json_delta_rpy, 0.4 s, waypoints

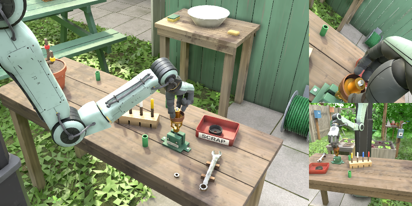R 540 -244 176, 0 -1 -100, 100 -9 0, 39, tips 19 27 149, 31 85 150, 8 85 150, -14 49 79. Camera -403 -672 911, 72 40 -56, 48 -88 -1

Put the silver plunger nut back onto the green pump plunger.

{"arm": {"position": {"x": 0.0, "y": 0.0, "z": 19.1}, "thumb": {"thumb_x": 0.0, "thumb_y": 0.1, "thumb_z": 0.0}, "index": {"index_x": 0.0, "index_y": 0.1, "index_z": 0.0}, "middle": {"middle_x": 0.0, "middle_y": -0.3, "middle_z": 0.0}, "ring": {"ring_x": 0.0, "ring_y": 0.0, "ring_z": 0.4}}}
